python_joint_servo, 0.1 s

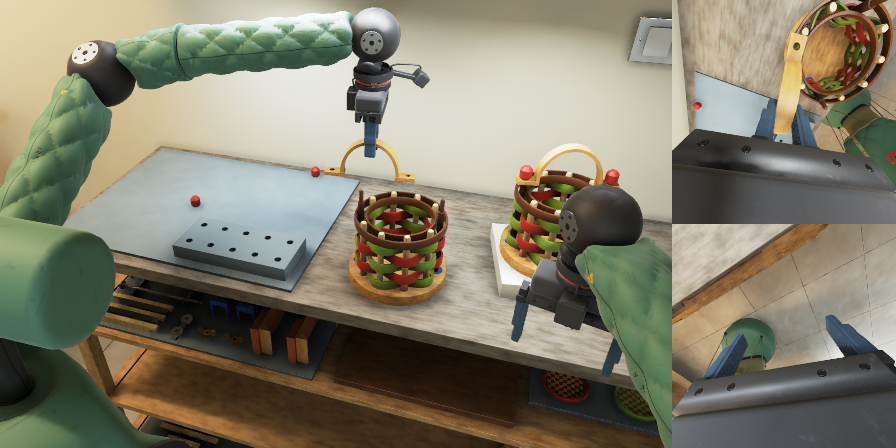R joints 116 83 -87 123 -71 112 -136, 525 -487 138, 0 0 -100, 0 -100 0, 110. L joints 121 19 -96 86 119 -97 -2, 751 -60 236, 0 1 -100, -93 -36 0, 21. Torso joints 352. Camera -93 -517 718, 70 44 -57, 53 -85 -1
right.servo_j([2.033, 1.445, -1.518, 2.142, -1.234, 1.960, -2.376])
right.gripper.move(0.110)
left.servo_j([2.119, 0.334, -1.668, 1.498, 2.070, -1.691, -0.032])
left.gripper.move(0.021)
torso.move(0.352)

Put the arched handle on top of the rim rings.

right.servo_j([2.032, 1.446, -1.519, 2.144, -1.236, 1.958, -2.376])
left.servo_j([2.136, 0.269, -1.639, 1.484, 2.092, -1.696, 0.002])
left.gripper.move(0.000)
torso.move(0.354)
